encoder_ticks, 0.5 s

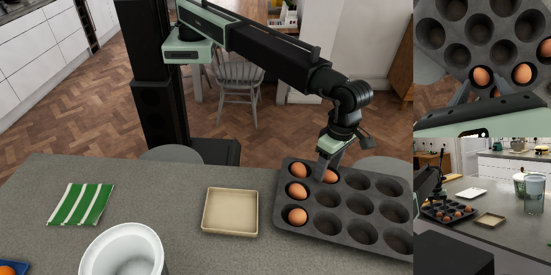R joints 53 361 0 -90 -8, 577 -705 964, 0 0 -100, -71 -71 -1, 62. Torso joints 720. Camera 347 -1276 1571, -16 74 -65, 99 16 -7
2655,361,2052,1023,1953,62,720

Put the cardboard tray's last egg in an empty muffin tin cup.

2655,361,2052,1023,1953,62,768
